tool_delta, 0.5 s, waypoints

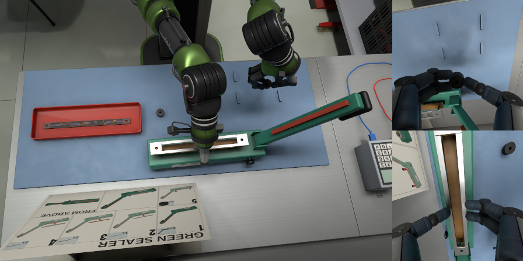R 61 785 226, 0 100 1, -12 -1 99, 23, tips 0 -20 129, 12 20 131, -12 20 131. L 248 748 389, -1 100 1, 99 1 -13, 16, tips 0 18 129, 12 -16 130, -12 -15 130. Base. Camera 1756, 6 95 32, 100 -6 0

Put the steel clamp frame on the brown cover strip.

R500500513500501500482t500511494i500492496m500492496 L500500500500499500486t500493497i500507497m500505498 B500501500
